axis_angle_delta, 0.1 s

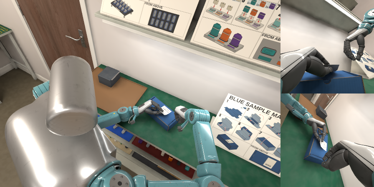R 552 -128 947, 11 -1 -99, 37 93 3, 3, tips 15 38 124, 21 55 125, 4 56 125. L 541 -6 909, 58 -74 -34, -67 -20 -72, 0, tips 15 -41 123, 17 -52 125, 6 -45 63. Base. Camera 37 -357 1741, 45 48 -75, 76 -65 3

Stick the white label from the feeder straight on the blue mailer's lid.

right position: 2.7 2.3 -0.6; rotation: -0.14 -0.31 0.94 7.4; gripper: 0.4; thumb: 0.0 -0.1 0.0; index: 0.0 0.1 0.0; middle: 0.0 0.1 0.0
left position: -0.4 -0.1 -0.9; rotation: 0.02 1.00 0.00 3.8; gripper: 0.0; thumb: 0.1 -0.2 -0.1; index: 0.0 0.3 -0.1; middle: 0.0 0.0 0.2
base: 0.0 0.0 0.0
